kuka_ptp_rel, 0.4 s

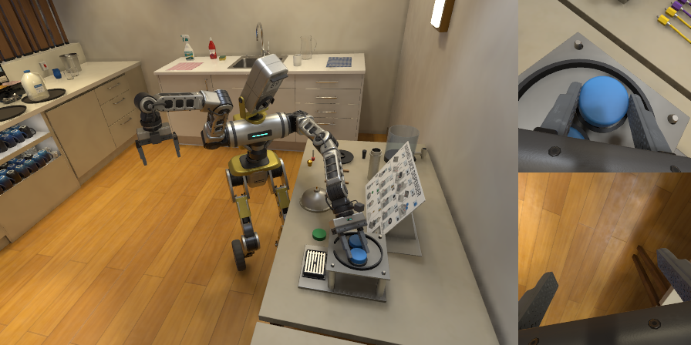R joints 142 -13 98 79 41 104 106, 345 -429 400, 0 0 -100, -10 100 0, 110. L joints 97 3 -125 29 -84 36 38, 780 139 148, 77 1 -64, 1 -100 0, 51. Torso joints 302. Base. Camera 1379 -291 941, -82 17 -55, 26 96 -8

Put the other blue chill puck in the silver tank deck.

L: PTP_REL {A1 -0.35, A2 -0.13, A3 -0.25, A4 -0.02, A5 -0.23, A6 -0.34, A7 0.44}
L: GRIP(41.0)
